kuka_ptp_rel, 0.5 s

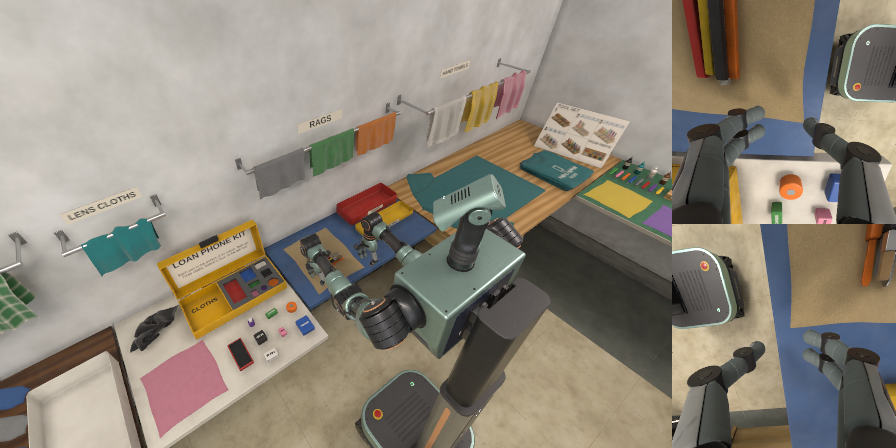R joints 26 -11 75 -7 -101 8, 553 -139 844, 0 6 -100, 100 -7 0, 42, tips 0 -30 146, 12 29 147, -12 29 147. L joints 39 -13 55 -6 -94 7, 604 107 846, -1 -7 -100, -100 1 0, 42, tips 0 30 146, 12 -29 147, -12 -29 147. Torso joints 763. Base. Camera -224 580 2072, 59 -42 -69, -60 -80 -3

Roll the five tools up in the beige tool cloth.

R: PTP_REL {A1 11.10, A2 -1.88, A3 -21.97, A4 -2.18, A5 10.11, A6 2.02}
R: GRIP(42.1)
L: PTP_REL {A1 1.77, A2 -0.74, A3 -7.03, A4 -2.58, A5 4.90, A6 1.40}
